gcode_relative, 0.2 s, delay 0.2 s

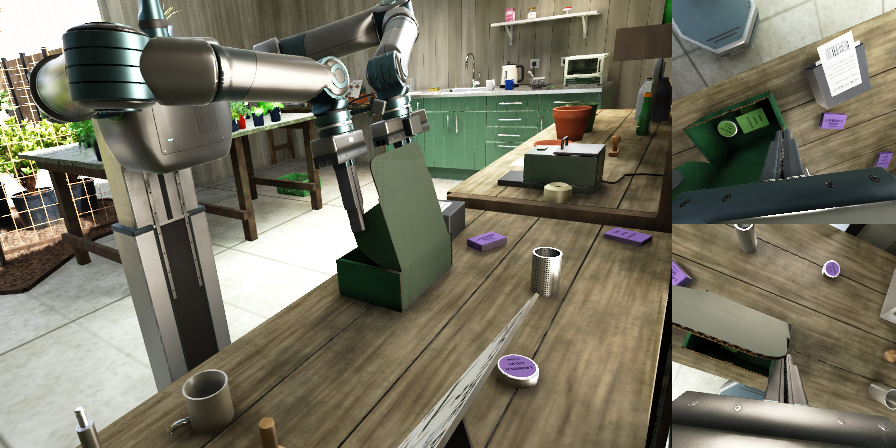R 621 -25 166, 21 -2 -98, 21 -98 7, 2. L 622 194 167, 21 2 -98, 22 97 7, 2. Base. Camera 1081 -648 449, -60 73 -34, 79 61 -9

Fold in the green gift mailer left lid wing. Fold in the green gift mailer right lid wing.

T1 G91 G1 X-6.3 Y4.3 Z-9.0 A1.9 B-3.2 C-3.9 S0.0
T2 G91 G1 X-6.4 Y-3.6 Z-9.0 A-1.5 B-3.1 C3.8 S0.0
